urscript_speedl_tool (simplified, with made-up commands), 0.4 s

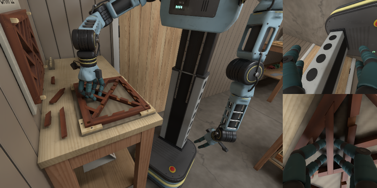R -184 322 496, 1 100 0, 43 0 91, 14, tips 19 -15 131, 19 16 131, -19 16 131, -19 -15 131. L 440 658 587, 5 80 60, -80 39 -45, 112, tips 19 66 131, 19 -66 131, -19 -66 131, -19 66 131. Base. Camera 1220, 3 52 85, 100 -6 0

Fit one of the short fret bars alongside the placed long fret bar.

right: speedl(in_tool([0.046, 0.035, -0.064, 0.00, 0.00, 0.07]), a=5)
right: rq_move(213)
right: set_thumb([0.000, -0.004, 0.000])
right: set_index([0.000, 0.006, 0.000])
right: set_middle([0.000, 0.002, 0.000])
right: set_ring([0.000, -0.005, 0.000])
left: speedl(in_tool([0.000, 0.000, 0.000, 0.00, 0.00, 0.00]), a=5)
left: rq_move(0)
left: set_thumb([0.000, 0.000, 0.000])
left: set_index([0.000, 0.000, 0.000])
left: set_middle([0.000, 0.000, 0.000])
left: set_ring([0.000, 0.000, 0.000])
set_base([0.000, 0.000, 0.000])
